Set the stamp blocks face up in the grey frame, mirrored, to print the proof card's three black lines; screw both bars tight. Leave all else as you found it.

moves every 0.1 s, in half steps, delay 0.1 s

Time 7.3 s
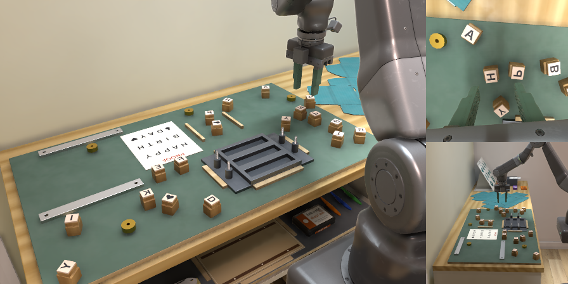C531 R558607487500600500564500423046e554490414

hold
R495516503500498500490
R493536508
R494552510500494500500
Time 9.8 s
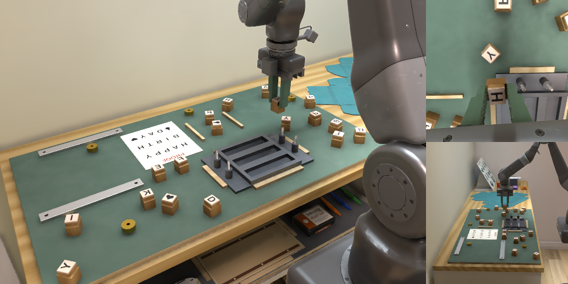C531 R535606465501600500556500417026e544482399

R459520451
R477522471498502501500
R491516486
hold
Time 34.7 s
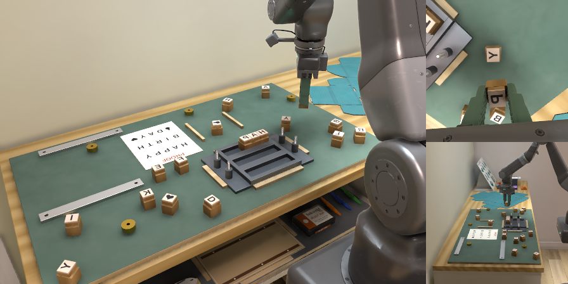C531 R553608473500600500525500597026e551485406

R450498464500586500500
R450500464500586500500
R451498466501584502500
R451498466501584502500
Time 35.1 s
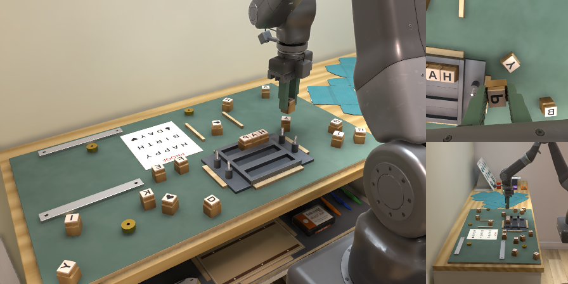C531 R542607465501600500578499562026e546482401

R452498465499584503500
R452498463498586501500
R450498464500586500500
R450500464500584500500
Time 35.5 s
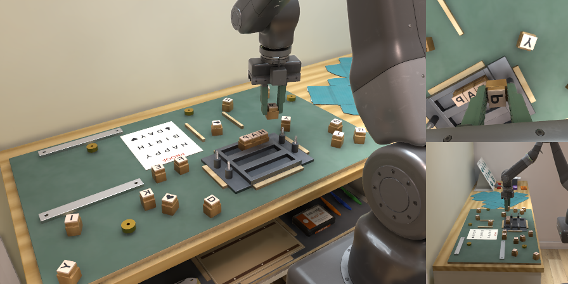C531 R531607458500600500600500503026e542481396

R452500465501584502500
R451502466501586502500
R450506464500584500500
R451512466500578500500
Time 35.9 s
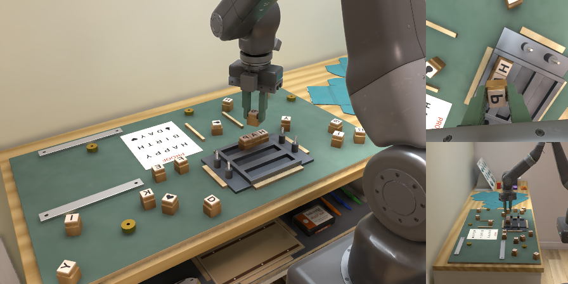C531 R519608451500600501582500443026e537480391

R460518472500554500500
R473522480499528503500
R488514488499512503500
R498504496
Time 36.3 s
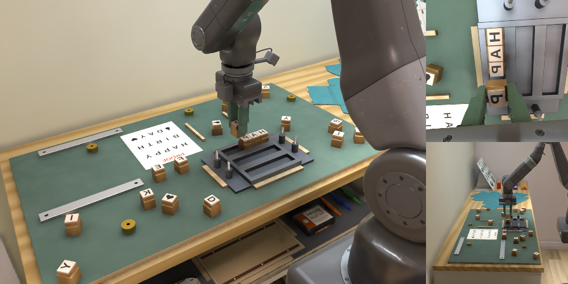C531 R510611445500600500552500415026e532481391

hold
hold
R504514498
R504530498502498499500
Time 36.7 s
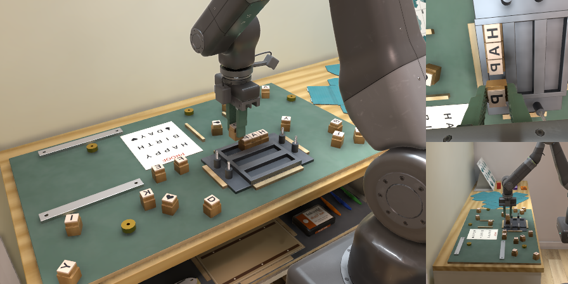C531 R510612445500600500551500414026e532482391

R502532499
R502526499
R501522497
R502516499
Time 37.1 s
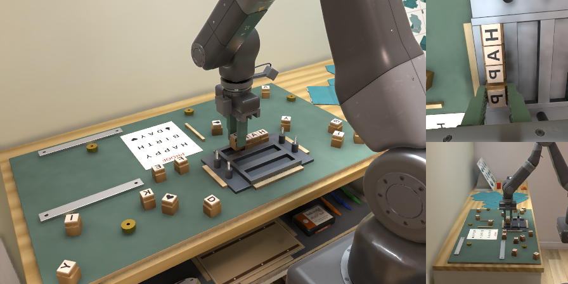C531 R510619445500600500551500414026e529484394

R504512498
R504510500
R504508500
R504504500
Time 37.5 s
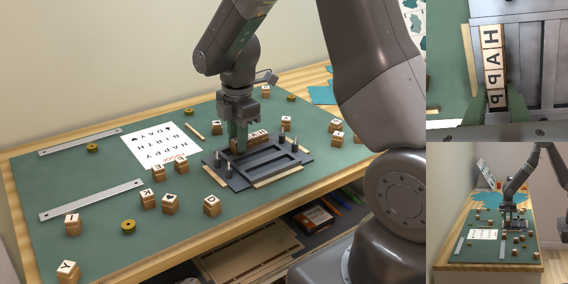C531 R511622445500600501551501414026e527486397

hold
hold
R502500499500500500510
R502500499500500500509
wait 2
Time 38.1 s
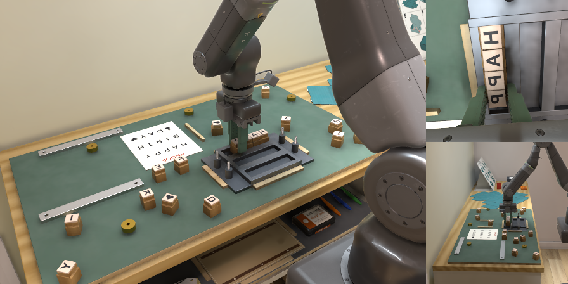C531 R511623445500600500551500414027e527486397

hold
hold
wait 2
R502480499
R504460498500498500507
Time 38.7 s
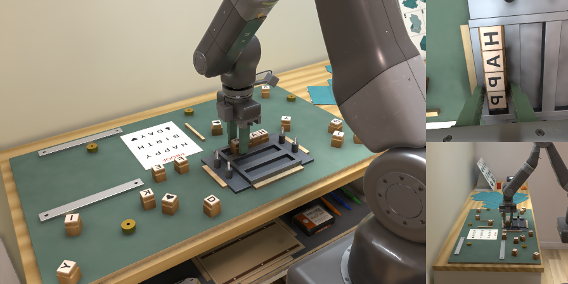C531 R511623445500600500551500414035e527487397

R509446505500484500500
R518444514500468500500
R526458523500446500500
R533476528500430500500
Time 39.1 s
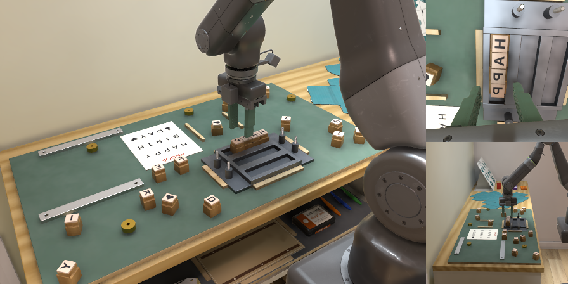C531 R513611448500600501566501424042e533482392

R537488531500422500500
R538492533500420500500
R540496532500420500500
R540498532500420500500
